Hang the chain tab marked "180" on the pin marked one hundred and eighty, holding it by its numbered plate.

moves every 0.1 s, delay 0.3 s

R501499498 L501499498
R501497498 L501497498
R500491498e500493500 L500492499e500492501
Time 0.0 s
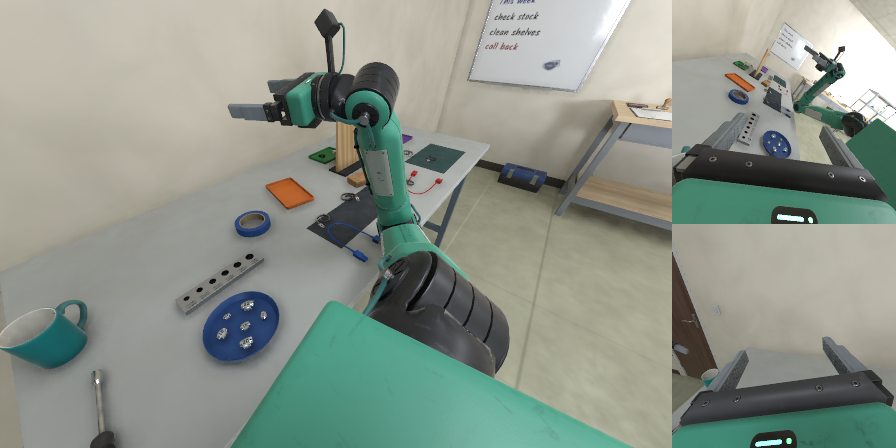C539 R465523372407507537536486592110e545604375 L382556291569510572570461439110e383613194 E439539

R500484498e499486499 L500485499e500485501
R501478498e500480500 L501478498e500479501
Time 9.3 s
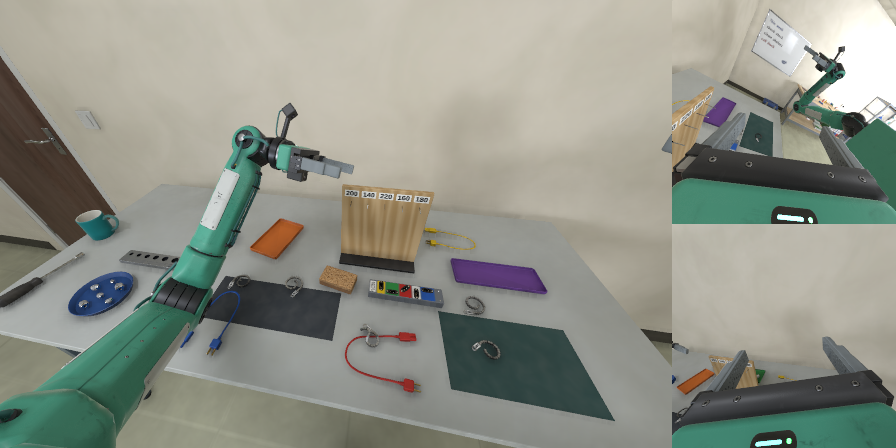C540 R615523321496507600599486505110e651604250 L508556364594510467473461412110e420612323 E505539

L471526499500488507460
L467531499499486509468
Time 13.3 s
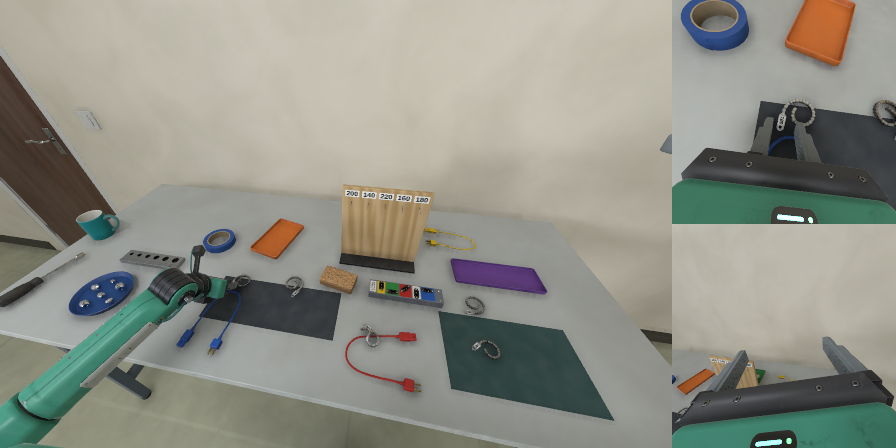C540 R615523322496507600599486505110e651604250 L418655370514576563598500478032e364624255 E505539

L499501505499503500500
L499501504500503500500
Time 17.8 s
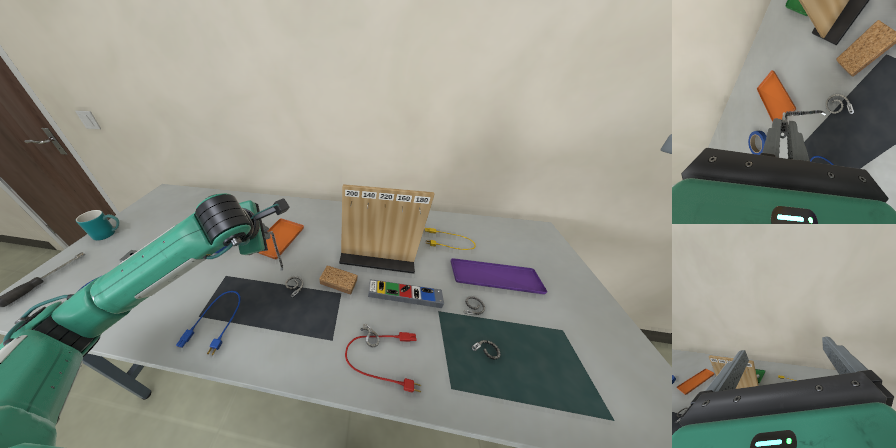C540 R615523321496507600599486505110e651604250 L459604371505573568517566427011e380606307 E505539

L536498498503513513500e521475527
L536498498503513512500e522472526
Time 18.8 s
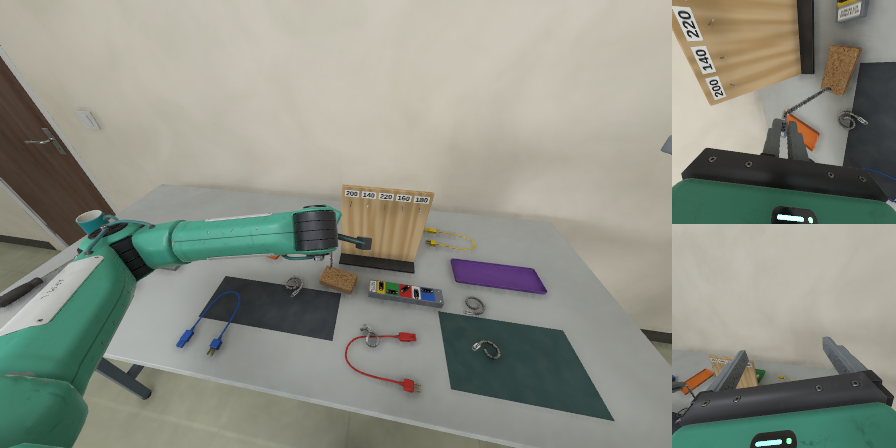C540 R615523321496507600599486505110e651603250 L499603370503566575451566443011e407577334 E505539

L535498497503513513500
L536498498503513513500
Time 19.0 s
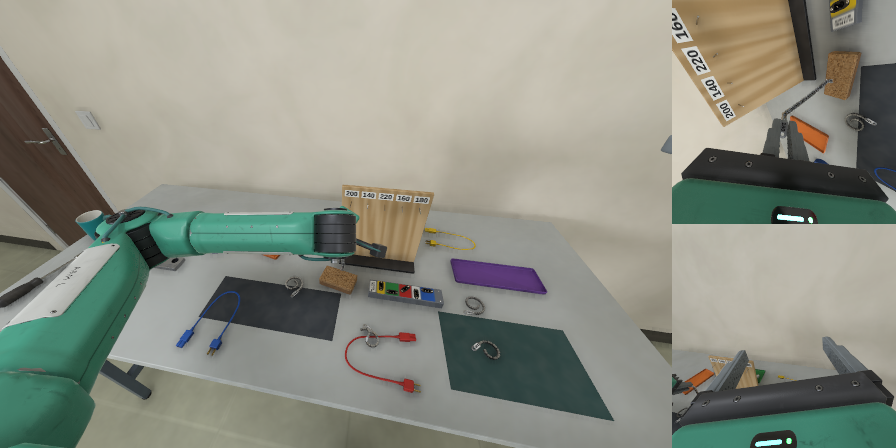C540 R615523321496507600599486505110e651604250 L507603370504565576440563450011e415572337 E505539

L536498498503512513500
L536498497503512513500
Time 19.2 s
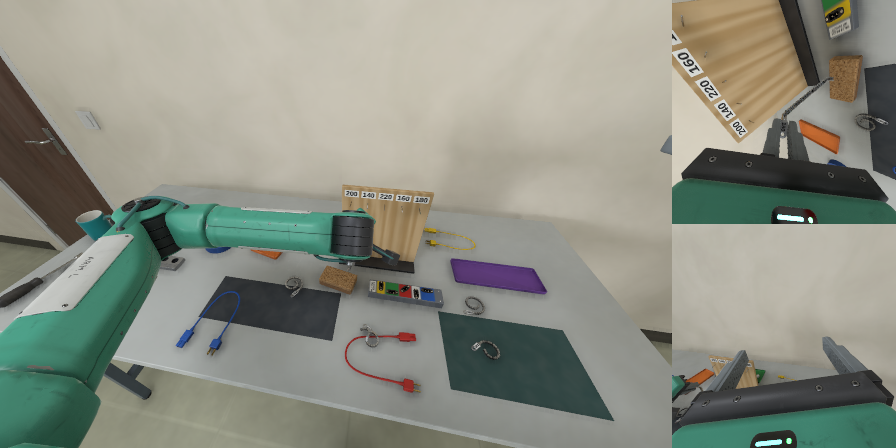C540 R615523321496507600599486505110e651604250 L515603370505564577430557457011e422569338 E505539

L536498497503513512500
L535498498503513512500
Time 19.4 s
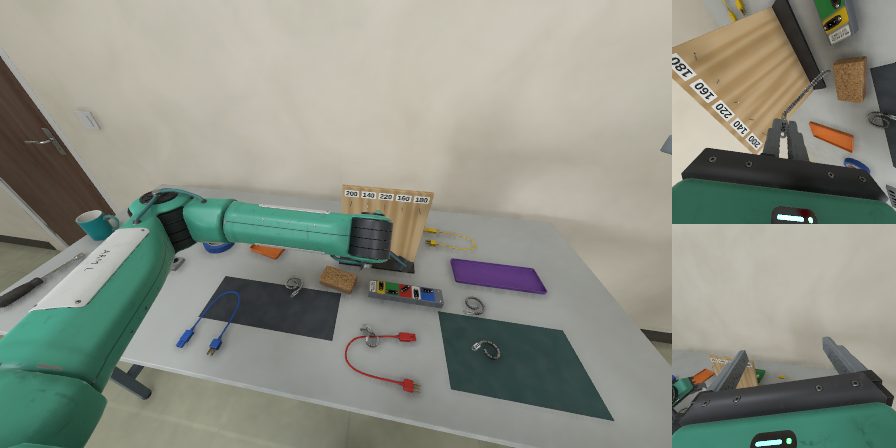C540 R615523321496507600599486505110e651604250 L523603370506562578421550466011e430566340 E505539

L535498498503513513500
L534499500503513513500
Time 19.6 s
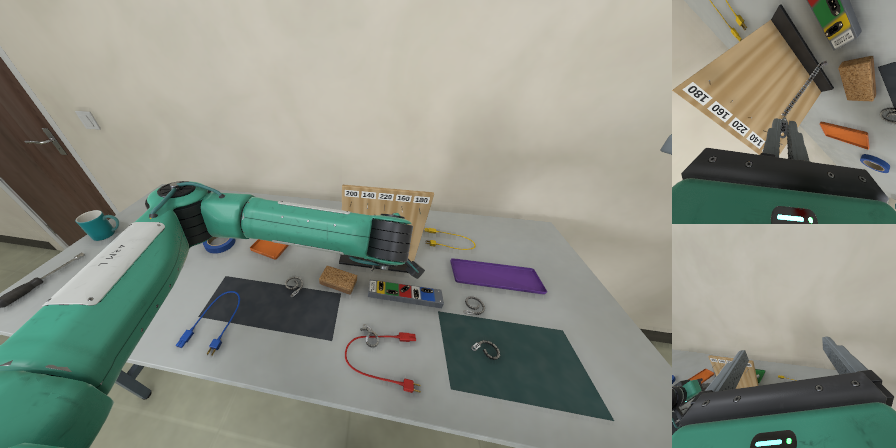C540 R615523321496507600599486505110e651604250 L531602369507561579413543474011e438563340 E505539

L534500502503513513500
L532500504503512512500e530495496
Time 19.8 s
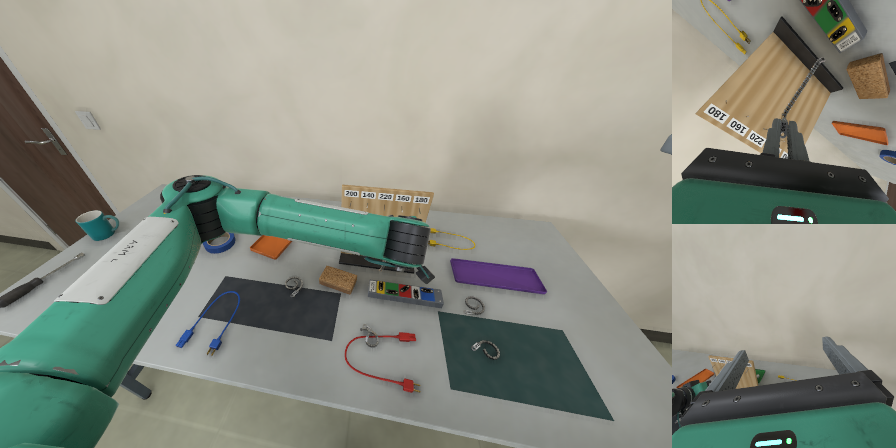C540 R615523321496507600599486505110e651604250 L539602369508560579408535484011e445560340 E505539

L531500505503512512500
L524501509503511511500
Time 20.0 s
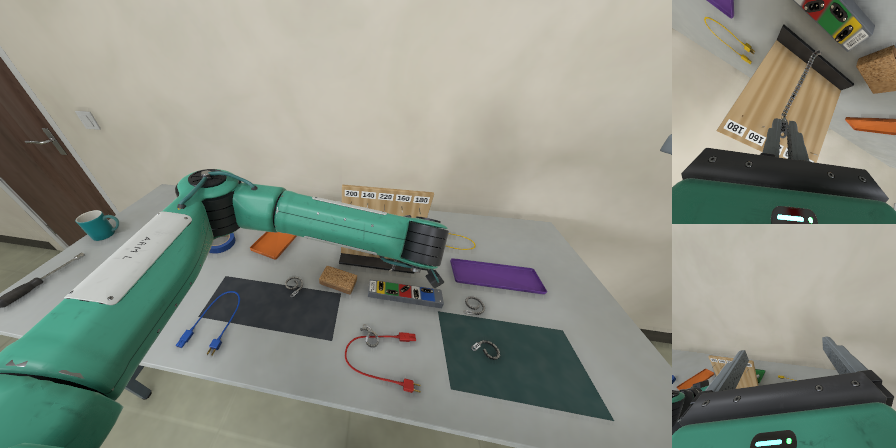C540 R615523321496507600599486505110e651604250 L547603370510559580403525494011e452558339 E505539

L517502514503510510500
L509503516502508507500
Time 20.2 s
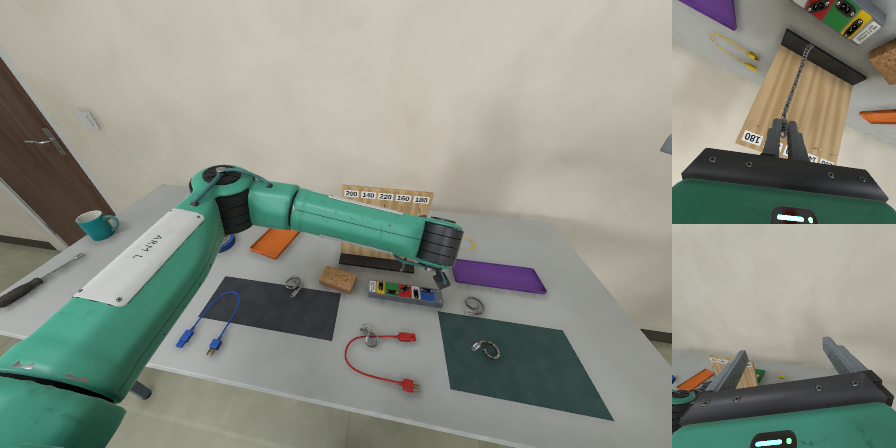C540 R615523321496507600599486505110e651604250 L554603371511559580401516503011e458557338 E505539

L503503515501505505500
L500502510501503503500
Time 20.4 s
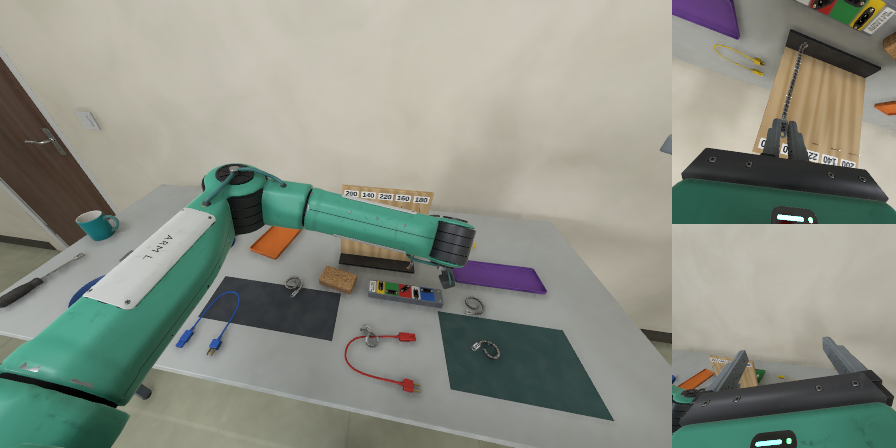C540 R615523321496507600599486505110e651604250 L559603373513558581401507511011e461555337 E505539

L500500504
L500499500500501500500
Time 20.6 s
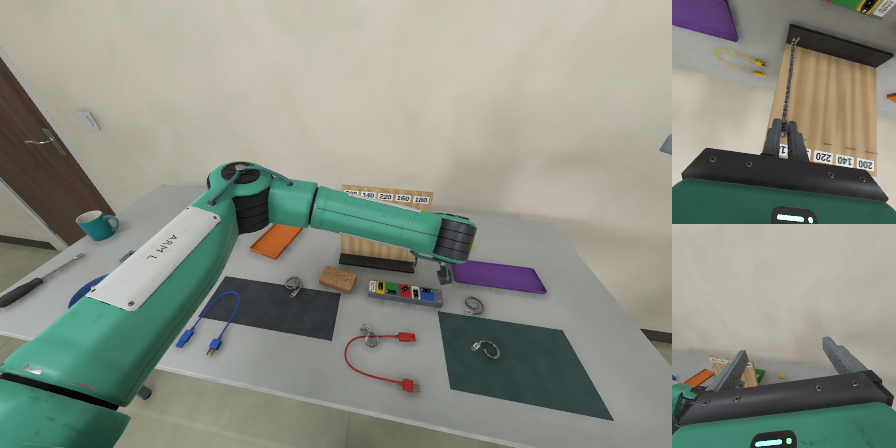C540 R615523321496507600599486505110e651603250 L561604377514558581401502516011e462555337 E505539

L499499499
hold
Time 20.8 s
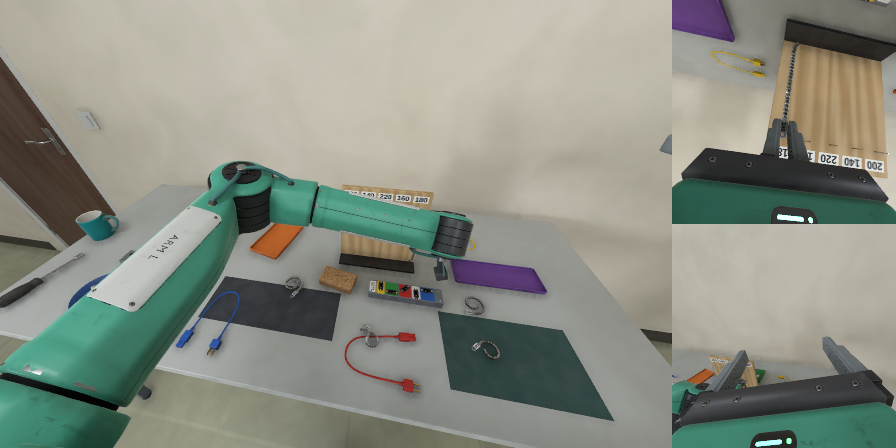C540 R615523321496507600599486505110e651604250 L561605379515557581402500518011e462555337 E505539

hold
hold
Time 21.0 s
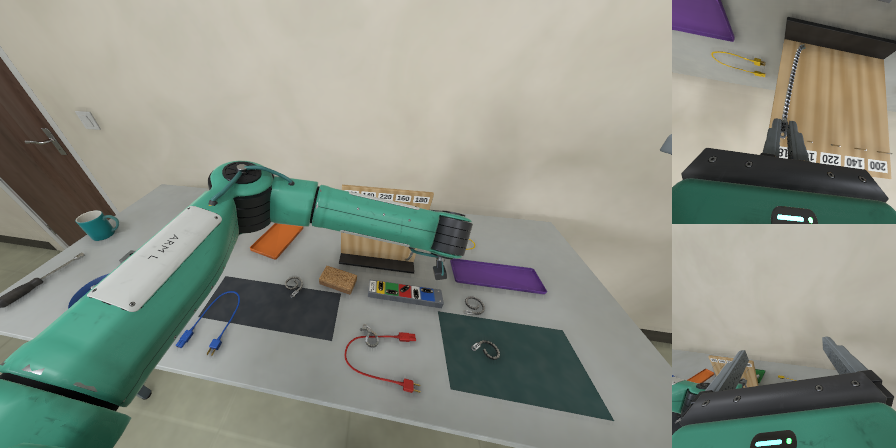C540 R615523321496507600599486505110e651604250 L561605379515557580402500518011e462555337 E505539

hold
hold
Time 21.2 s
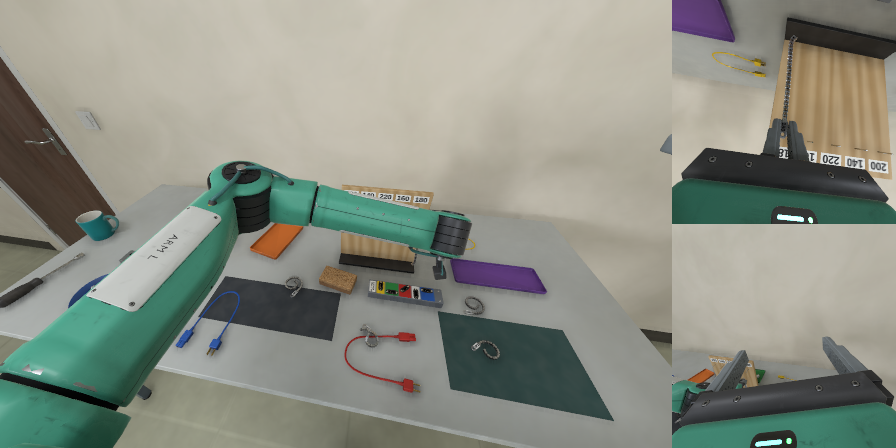C540 R615523321496507600599486505110e651604250 L561605379515558580402500518011e462555337 E505539

L497499498
hold
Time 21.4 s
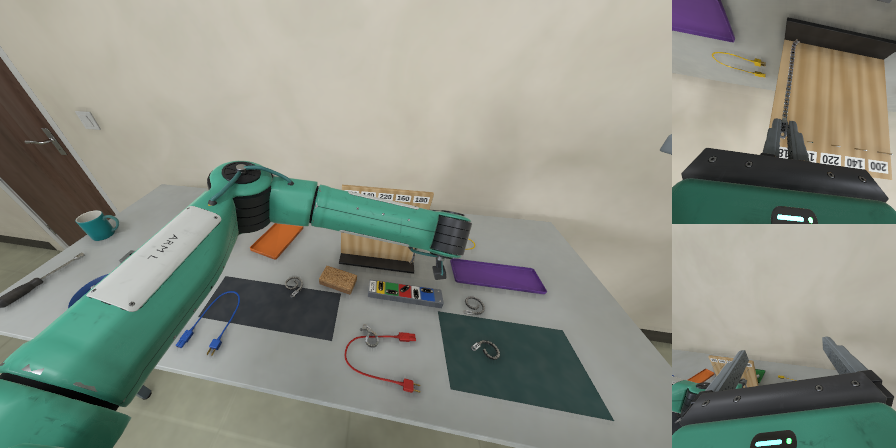C540 R615523321496507600599486505110e651604250 L561605379515558580402500518011e462555337 E505539

L498498499
hold
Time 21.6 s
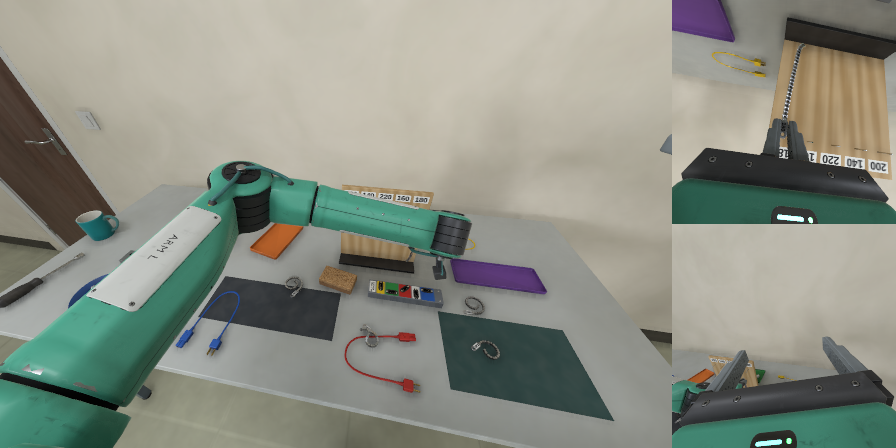C540 R615523321496507600599486505110e651604250 L561605379515558580402500518011e462555337 E505539

hold
L497497504
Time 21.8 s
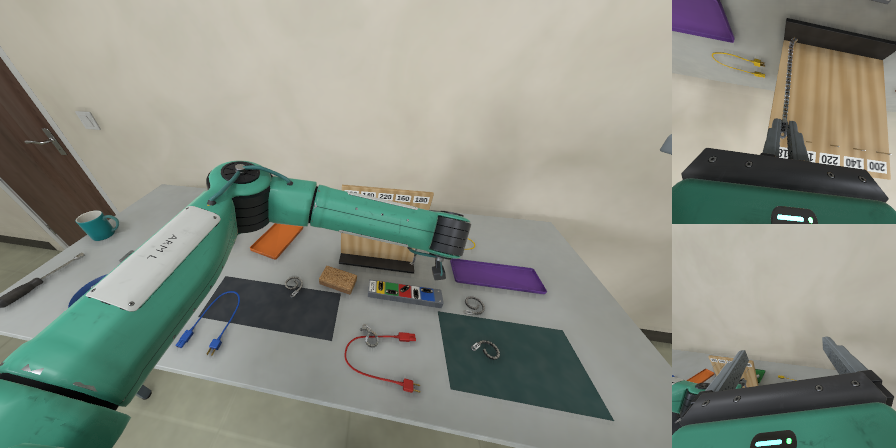C540 R615523321496507600599486505110e651604250 L561605379515558580402500518011e462555337 E505539

L496495509
L497495511
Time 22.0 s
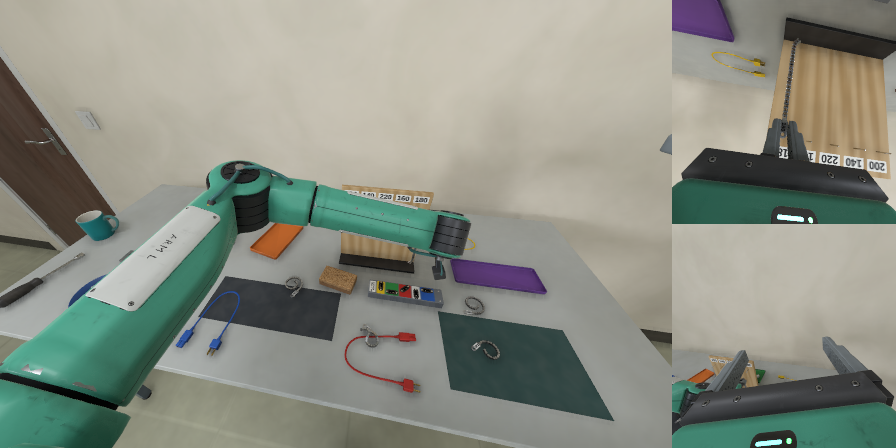C540 R615523321496507600599486505110e651604250 L561605379515558580402500518011e462555337 E505539

L499497509
L500499506
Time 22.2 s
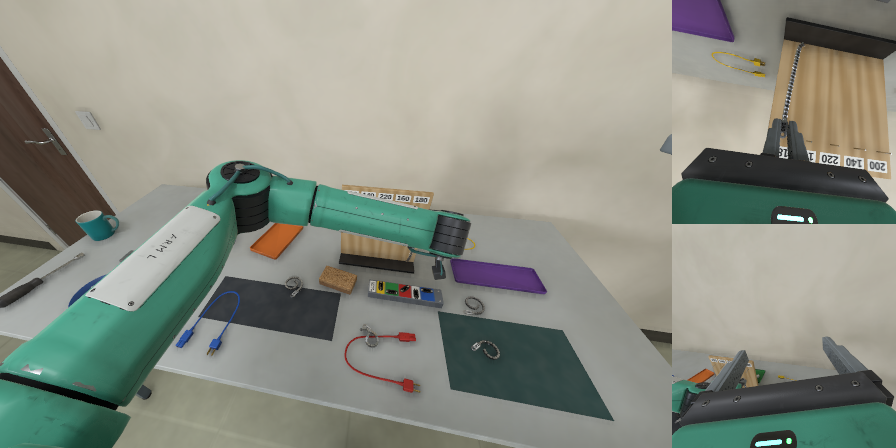C540 R615523321496507600599486505110e651604250 L560604381515557580402500518011e461554338 E505539

L500499503
hold
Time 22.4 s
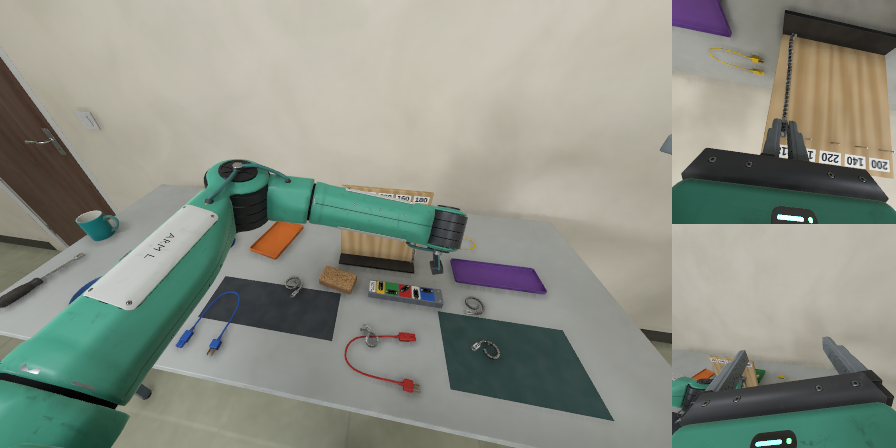C540 R615523321496507600599486505110e651604250 L560603383515558580402500518011e461554337 E505539

hold
hold
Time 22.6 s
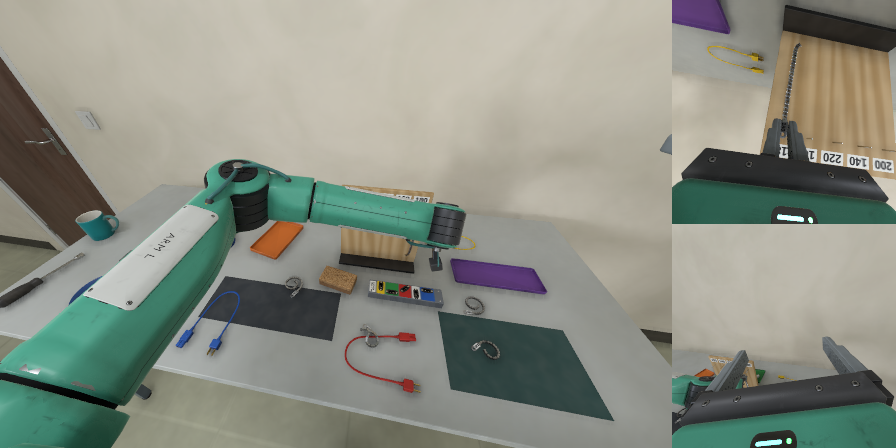C540 R615523321496507600599486505110e651604250 L560604384515558580402500518011e461554337 E505539

L499499500
L500499501
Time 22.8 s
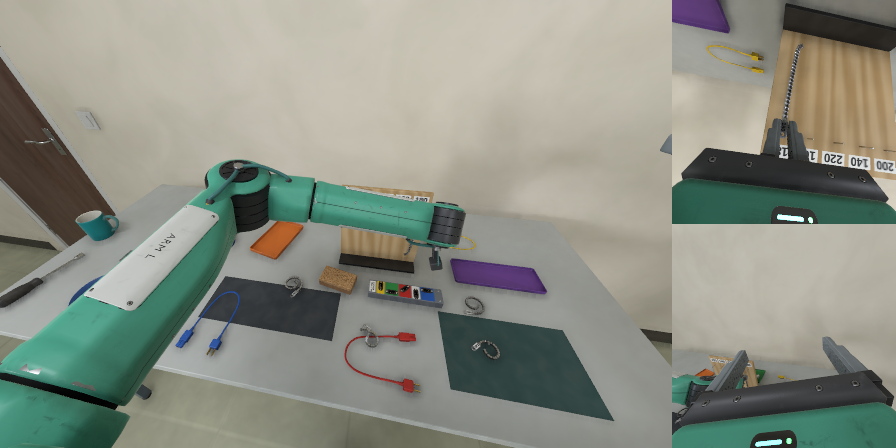C540 R615523321496507600599486505110e651604250 L561603385515558580402500518011e461554337 E505539

L500500502
L500499503
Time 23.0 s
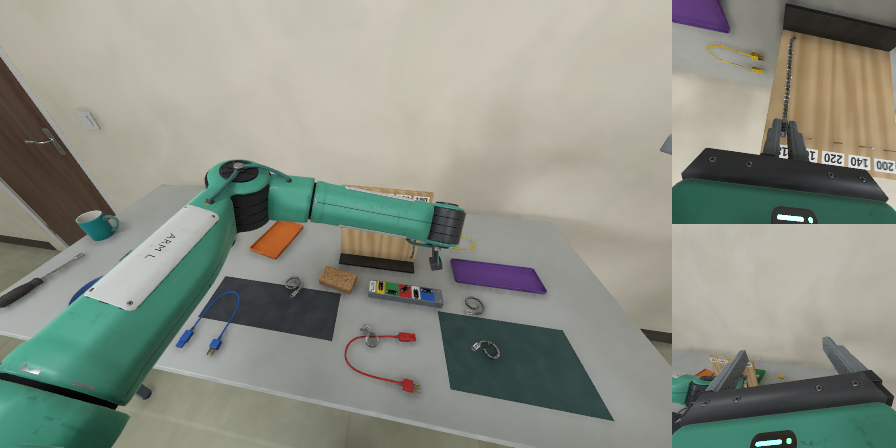C540 R615523321496507600599486505110e651604250 L561603385515557580402500518011e461554337 E505539

L500499504
L500499504
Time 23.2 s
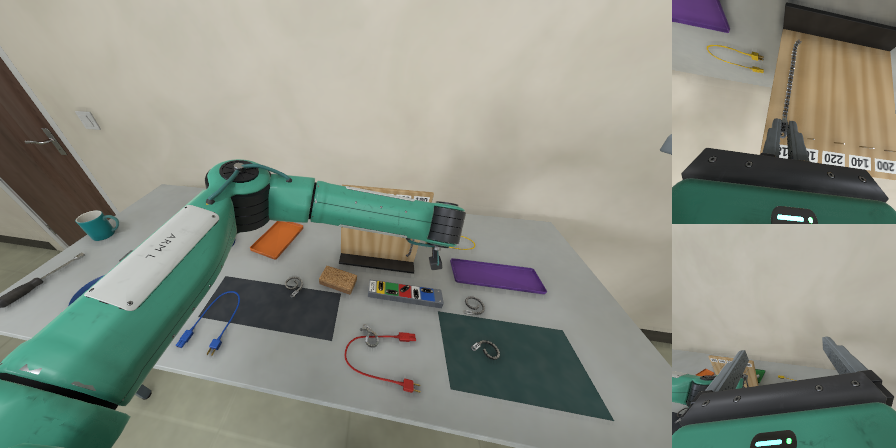C540 R615523321496507600599486505110e651604250 L561604385515558580402500518011e461554337 E505539

L500499503
L500498503
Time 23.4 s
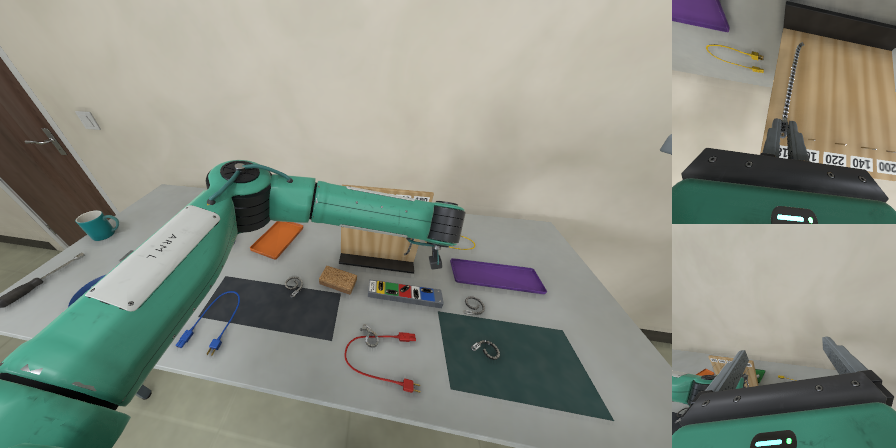C540 R615523321496507600599486505110e651604250 L561604386515558580402500518011e462554337 E505539

L499498504
L499499504
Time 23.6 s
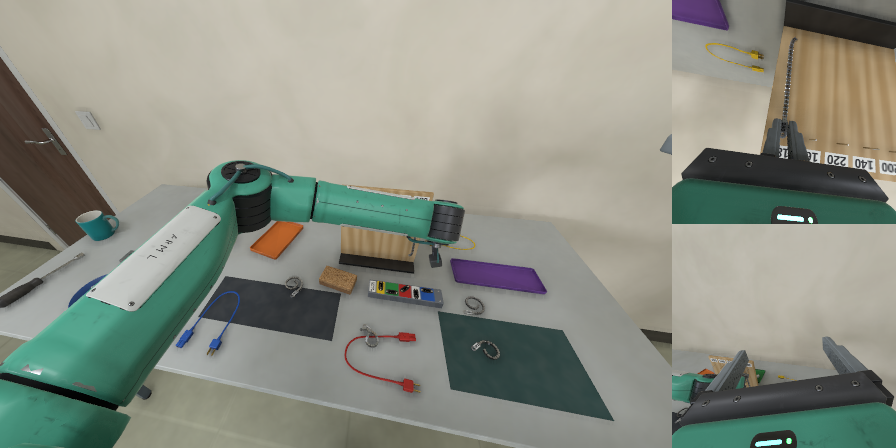C540 R615523321496507600599486505110e651604250 L561604387515558580402500518011e462555337 E505539

L500499504
L500499503
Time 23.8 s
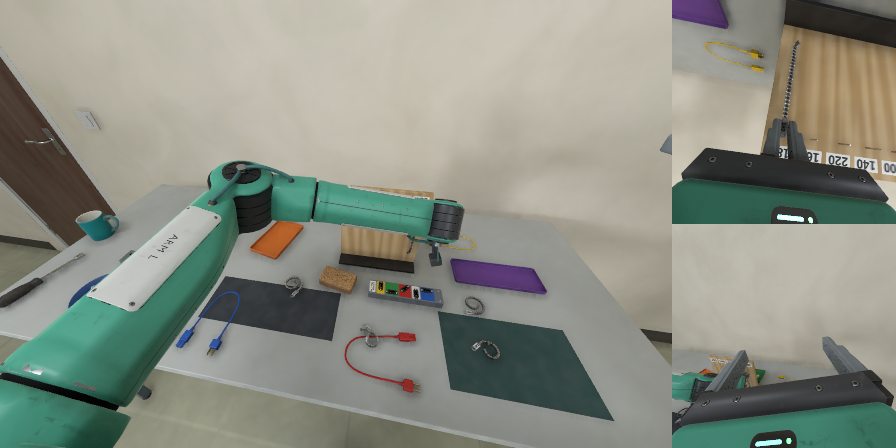C540 R615523321496507600599486505110e651604250 L562604388515558580402500518011e462555337 E505539

L499499503
hold
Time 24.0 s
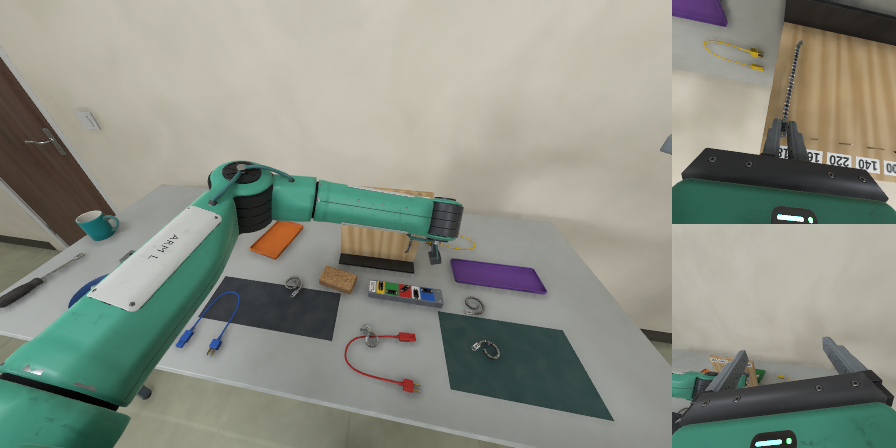C540 R615523321496507600599486505110e651604250 L562604389515558580402500518011e463555337 E505539

L499499500
hold
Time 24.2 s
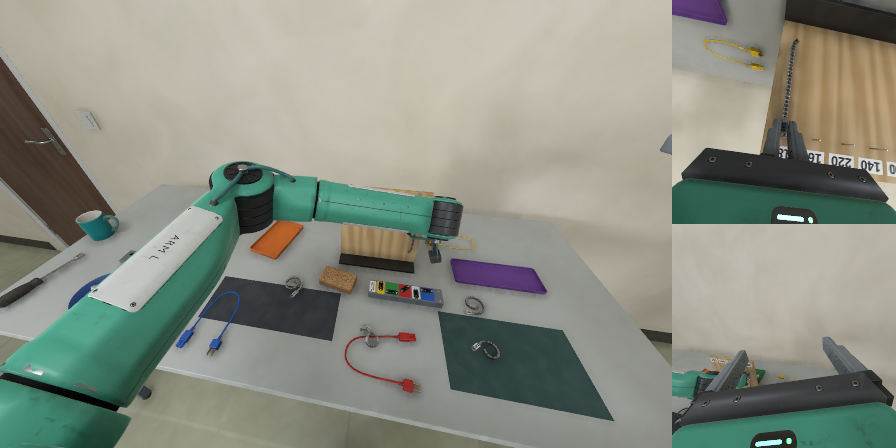C540 R615523321496507600599486505110e651604250 L562604390515558580402500518011e463555337 E505539

hold
hold
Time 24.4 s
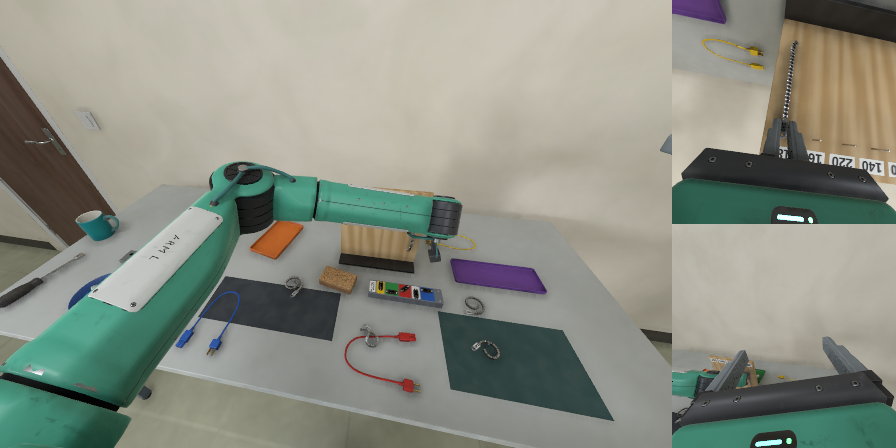C540 R615523321496507600599486505110e651604250 L562604391515558580402500518011e463555337 E505539

hold
L499498499500500500523
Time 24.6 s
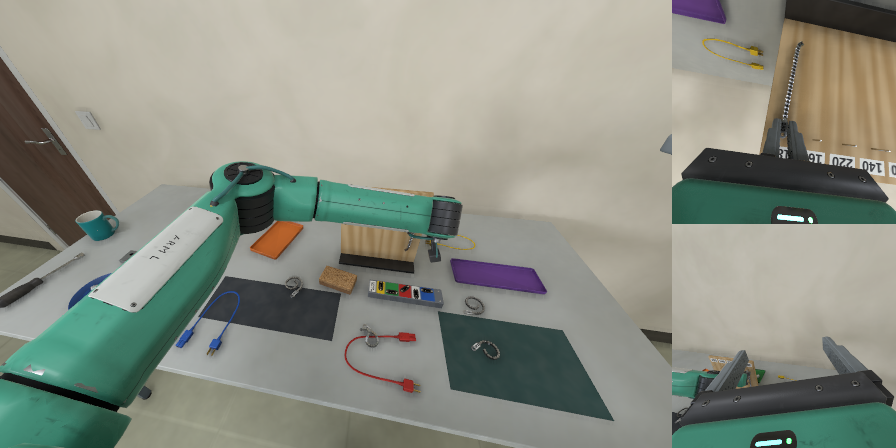C540 R615523321496507600599486505110e651604250 L562604391515557580402500518011e463555337 E505539

hold
hold
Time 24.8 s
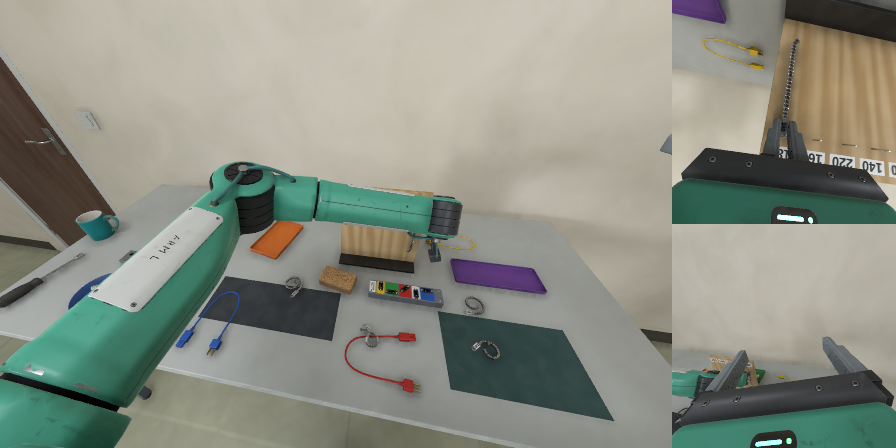C540 R615523321496507600599486505110e651604250 L562604391515557580402500518011e463555337 E505539

hold
hold
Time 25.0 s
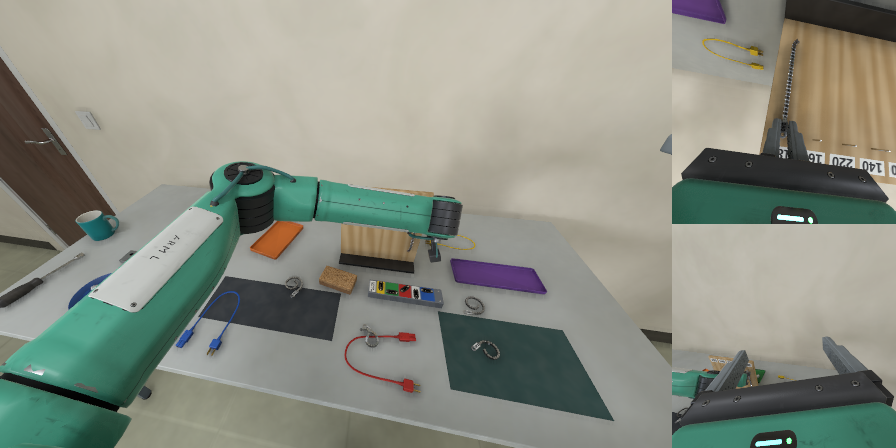C540 R615523321496507600599486505110e651604250 L562604391515558580402500518025e463555337 E505539

hold
L498499498
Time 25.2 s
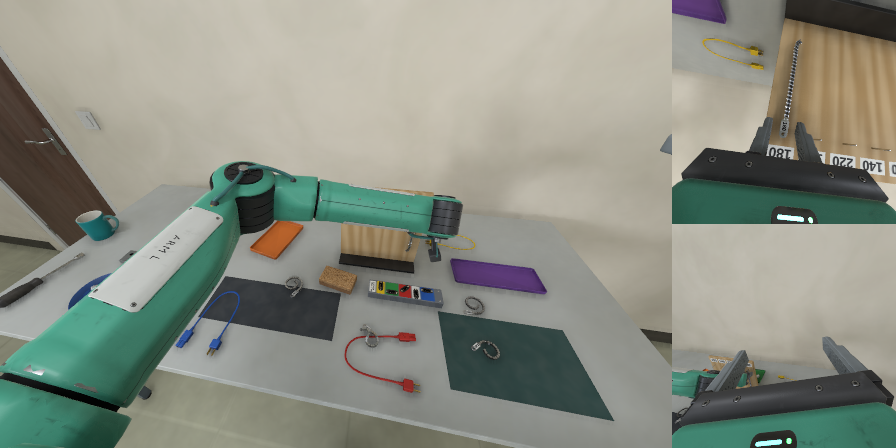C540 R615523321496507600599486505110e651604250 L562604391515558580402500518034e463555337 E505539

L498499494
L497499489
L495498479
L493497470e496500501
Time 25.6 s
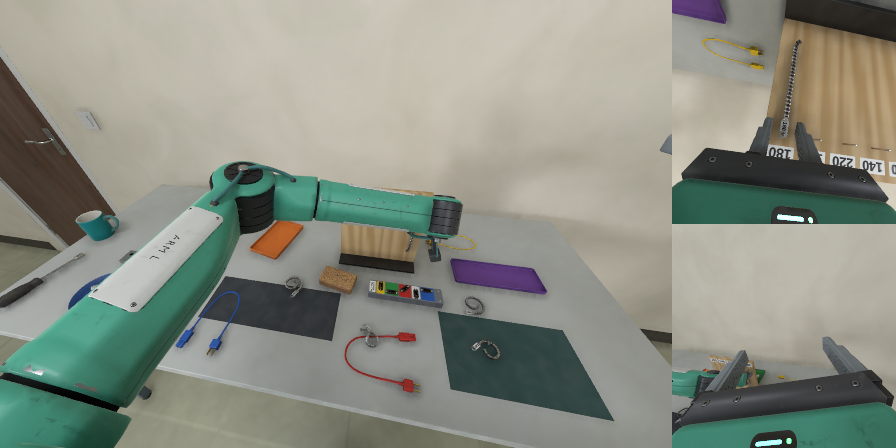C540 R615523321496507600599486505110e651604250 L562604390515558580402500518034e463555337 E505539

L492492463e495498501
L492486460
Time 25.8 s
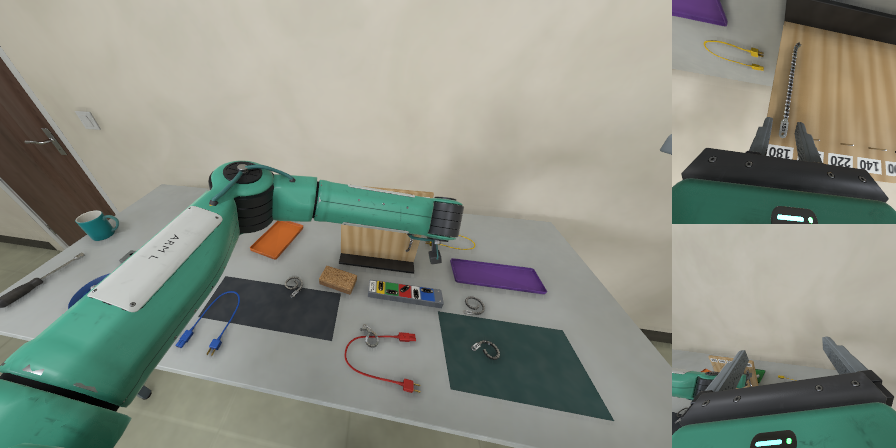C540 R615523321496507600599486505110e651604250 L561604388515558580402500518034e462554337 E505539

L492481458
L492480459
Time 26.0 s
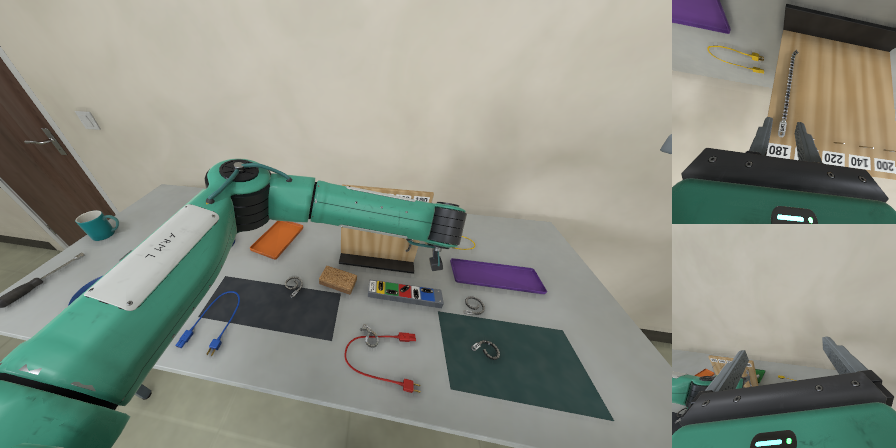C540 R615523321496507600599486505110e651603250 L560603381515558580402500518034e460553338 E505539

L493483466
L494487476
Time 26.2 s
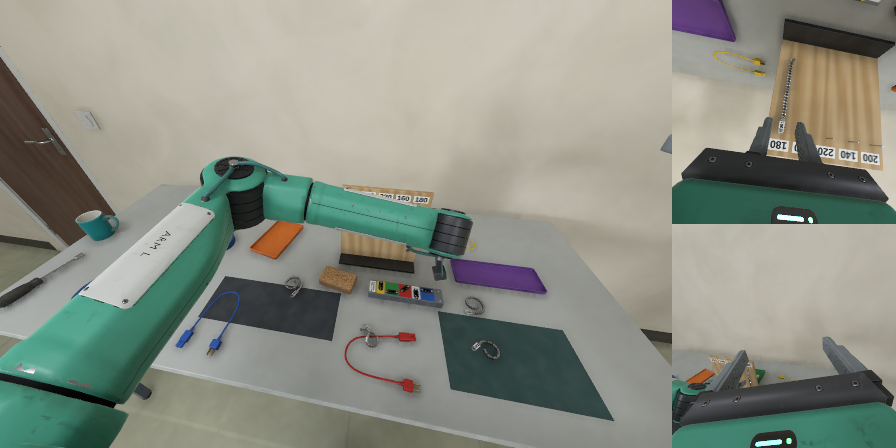C540 R615523321496507600599486505110e651604250 L559600372515557580402500519034e459551338 E505539

L496493487
L498497495
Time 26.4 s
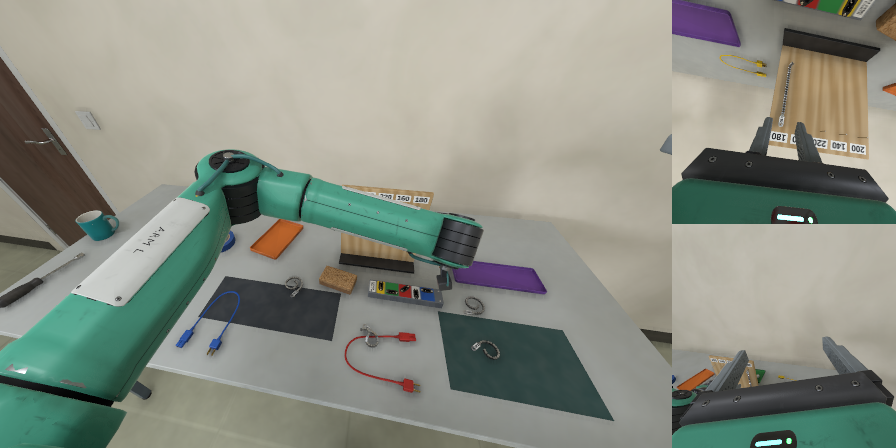C540 R615523321496507600599486505110e651604250 L557596364515557580402500519034e459548337 E505539

hold
hold
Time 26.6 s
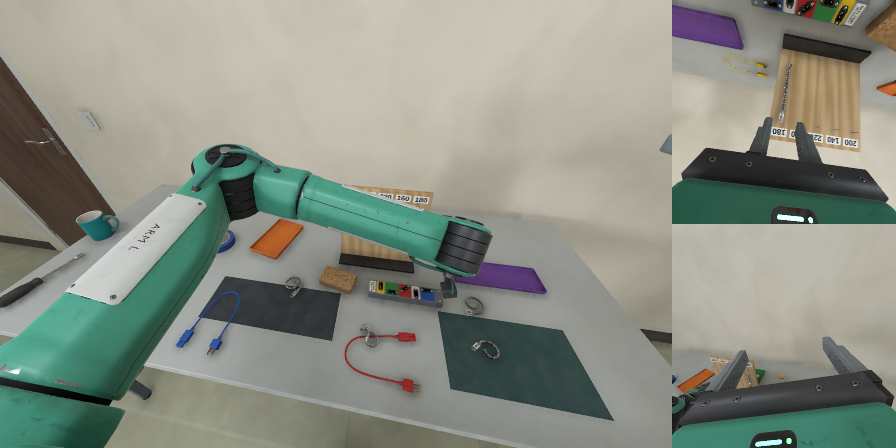C540 R615523321496507600599486505110e651604250 L556594359515558580402500519034e459547337 E505539

hold
hold
